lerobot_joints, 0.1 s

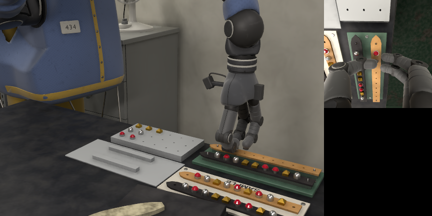R joints 114 21 -122 87 -69 23 56, 866 -108 24, 1 -1 -100, -14 99 -1, 8, tips 0 -13 151, 15 17 160, -15 17 160. Torso joints 444. Base. Camera 1313 -801 396, -66 68 -32, 72 70 0
{"j1.pos": 114.5, "j2.pos": 20.5, "j3.pos": -121.9, "j4.pos": 86.7, "j5.pos": -68.7, "j6.pos": 23.4, "j7.pos": 56.3, "grip.pos": 5, "thumb_x.pos": 0.0, "thumb_y.pos": -13.3, "thumb_z.pos": 151.5, "index_x.pos": 15.2, "index_y.pos": 17.0, "index_z.pos": 159.8, "middle_x.pos": -15.2, "middle_y.pos": 16.9, "middle_z.pos": 159.9, "t1.pos": 444.4, "forward.pos": 0.0, "left.pos": 0.0, "turn_left.pos": 0.0}

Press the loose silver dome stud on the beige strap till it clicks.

{"j1.pos": 113.8, "j2.pos": 20.5, "j3.pos": -122.1, "j4.pos": 86.5, "j5.pos": -68.2, "j6.pos": 23.1, "j7.pos": 56.2, "grip.pos": 9, "thumb_x.pos": 0.0, "thumb_y.pos": -20.1, "thumb_z.pos": 160.2, "index_x.pos": 15.2, "index_y.pos": 17.1, "index_z.pos": 159.7, "middle_x.pos": -15.2, "middle_y.pos": 17.0, "middle_z.pos": 159.8, "t1.pos": 443.2, "forward.pos": 0.0, "left.pos": 0.0, "turn_left.pos": 0.0}
